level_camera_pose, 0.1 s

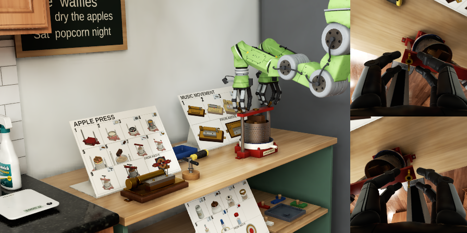R 430 365 2202, 0 100 0, 89 0 46, 33, tips 19 -24 146, 18 25 146, -18 24 147, -18 -24 147. L 285 366 2064, 1 100 0, 48 0 88, 33, tips 19 25 146, 18 -24 146, -18 -24 147, -18 24 147. Base. Camera 592, -1 19 98, 100 4 0
R607591801500600500589500546033t500500500i500500500m500500500r500500500 L571591766501600500548500588033t500500500i500500500m500500500r500500500 B500500500

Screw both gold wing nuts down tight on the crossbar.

R607591801500600500589500546013t500511500i500489500m500488500r500512500 L571591766501600500548500588012t500489500i500512500m500512500r500488500
